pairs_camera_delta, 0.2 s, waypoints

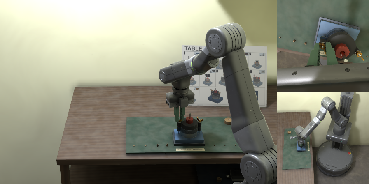R 172 112 1945, 0 89 46, 94 -16 29, 13. Camera 1965, 0 -89 -46

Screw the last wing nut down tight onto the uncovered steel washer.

position x=+0 y=+1 z=+0 rotation rx=+0.1 ry=+22.7 rz=+11.7 grip=-12
